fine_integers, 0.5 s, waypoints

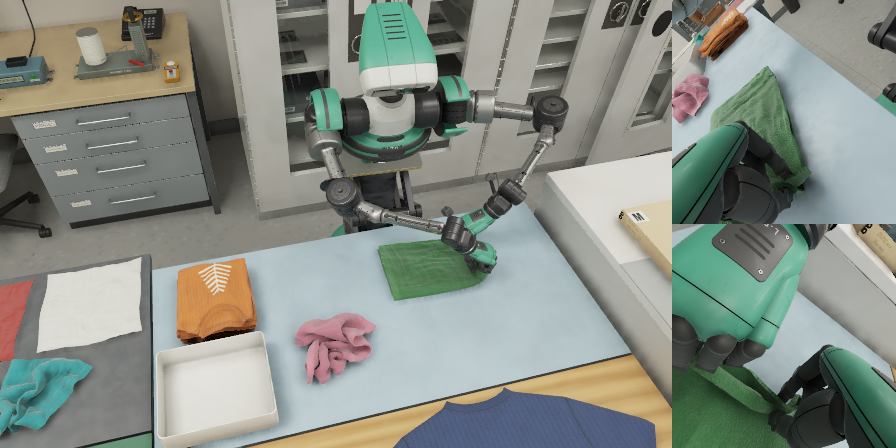R 555 164 829, 0 1 -100, 1 100 1, 0, tips 16 37 124, 16 57 125, 6 44 66, -10 42 59, -22 40 54. L 436 168 824, 0 -1 -100, -4 100 -1, 0, tips 9 -39 123, 17 -55 125, 6 -44 67, -10 -41 60, -22 -41 53. Base. Camera 1510 -416 2077, -69 12 -71, 17 98 -1
55482,16417,82866,174,31402,159,0,1567,3658,12352,1640,5698,12477,631,4403,6635,-986,4209,5891,-2159,4017,5383,43553,16816,82436,658,-31387,192,0,862,-3925,12285,1715,-5527,12491,646,-4394,6718,-984,-4132,6002,-2195,-4064,5331,0,0,0

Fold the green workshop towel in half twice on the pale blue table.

55490,16423,82869,173,31403,157,558,1450,3197,12469,1537,6253,12592,637,4316,7431,-983,4116,6471,-2081,3861,5948,43563,16823,82409,660,-31388,187,700,1494,-3007,12445,1541,-6302,12537,650,-4329,7450,-985,-4045,6579,-2122,-3944,5916,5,12,-1
